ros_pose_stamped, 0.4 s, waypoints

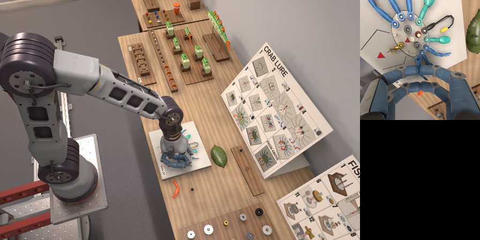R 710 -97 36, 7 -23 -97, 89 -43 16, 1, tips 18 -10 131, 18 7 131, -18 6 130, -18 -6 130. Camera 577 -514 929, 18 55 -82, 95 -30 1
pose: {position: {x: 0.7103, y: -0.0974, z: 0.0363}, orientation: {x: 0.844, y: 0.523, z: -0.032, w: 0.116}}
gripper: {position: 0.0007}
thumb: {thumb_x: 0.0182, thumb_y: -0.0095, thumb_z: 0.1308}
index: {index_x: 0.0184, index_y: 0.0072, index_z: 0.1309}
middle: {middle_x: -0.0184, middle_y: 0.0064, middle_z: 0.1299}
ring: {ring_x: -0.0184, ring_y: -0.0058, ring_z: 0.1299}

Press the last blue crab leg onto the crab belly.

pose: {position: {x: 0.7076, y: -0.0946, z: 0.0345}, orientation: {x: 0.836, y: 0.536, z: -0.033, w: 0.113}}
gripper: {position: 0.0005}
thumb: {thumb_x: 0.0182, thumb_y: -0.0056, thumb_z: 0.1285}
index: {index_x: 0.0184, index_y: 0.0018, index_z: 0.1277}
middle: {middle_x: -0.0184, middle_y: 0.0022, middle_z: 0.1277}
ring: {ring_x: -0.0184, ring_y: -0.0016, ring_z: 0.1277}
